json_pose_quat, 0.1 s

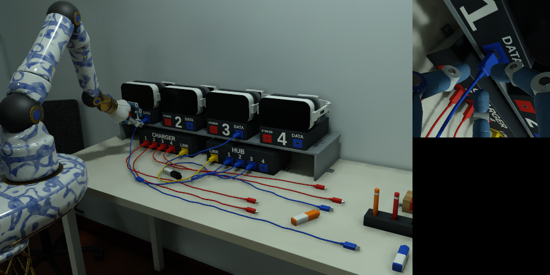R 638 165 132, 82 0 -57, 28 -87 41, 27, tips 0 -22 146, 18 10 146, -19 11 147. Base. Camera -526 -1036 612, 76 56 -33, 58 -81 -6
{"arm": {"position": [0.638, 0.165, 0.132], "rotation": [0.123, 0.856, 0.229, 0.448], "gripper": 0.027, "thumb": [0.000, -0.022, 0.146], "index": [0.018, 0.010, 0.146], "middle": [-0.019, 0.011, 0.147]}, "base": [0.000, 0.000, 0.000]}

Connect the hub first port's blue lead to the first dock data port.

{"arm": {"position": [0.639, 0.164, 0.132], "gripper": 0.026, "thumb": [0.000, -0.020, 0.146], "index": [0.016, 0.010, 0.146], "middle": [-0.017, 0.010, 0.147]}}
